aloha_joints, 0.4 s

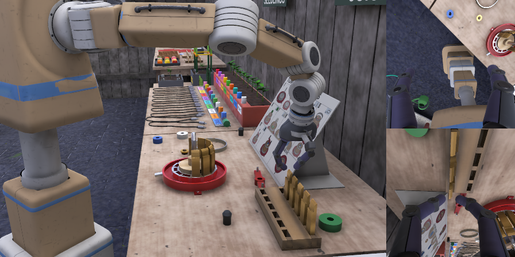R joints 96 68 -125 63 -50 28 -42, 402 -566 128, 22 22 -95, -71 71 0, 17, tips 0 -17 146, 0 16 147. L joints 142 -1 -125 81 -64 56 -101, 396 104 422, 0 0 -100, 0 -100 0, 126, tips 0 75 146, 0 -74 147. Torso joints 588. Base. Camera -452 -960 533, 72 62 -31, 65 -76 -2
[2.486, -0.015, -2.181, 1.418, -1.123, 0.985, -1.771, 1.00, 0.000, 0.075, 0.146, 0.000, -0.074, 0.147, 1.671, 1.179, -2.180, 1.094, -0.873, 0.482, -0.732, 0.13, 0.000, -0.017, 0.146, 0.000, 0.016, 0.147, 0.588, 0.000, 0.000, 0.000]

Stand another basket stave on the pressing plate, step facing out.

[2.485, -0.016, -2.182, 1.417, -1.123, 0.986, -1.771, 1.00, 0.000, 0.075, 0.146, 0.000, -0.074, 0.147, 1.656, 1.172, -2.178, 1.084, -0.859, 0.484, -0.727, 0.13, 0.000, -0.017, 0.146, 0.000, 0.016, 0.147, 0.588, 0.000, 0.000, 0.000]
